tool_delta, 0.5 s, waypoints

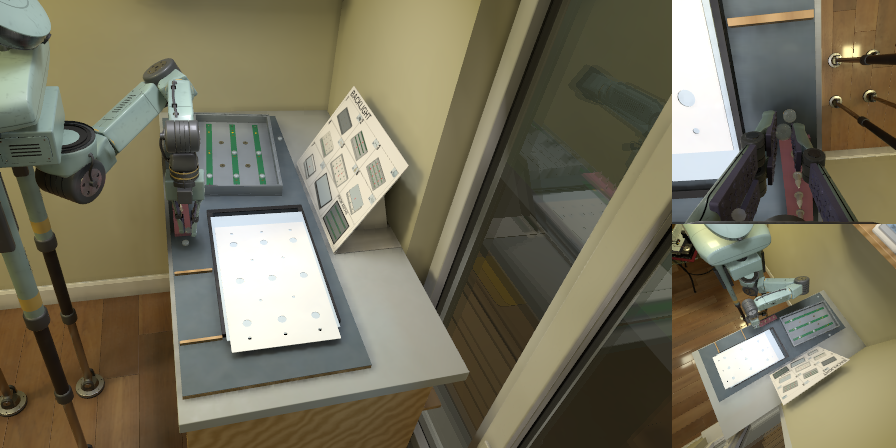R -248 846 979, 0 100 -1, -98 0 -18, 14. Base. Camera 913, 8 63 77, 99 -13 0

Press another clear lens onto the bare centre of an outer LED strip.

R307475484500499500493 B500500500
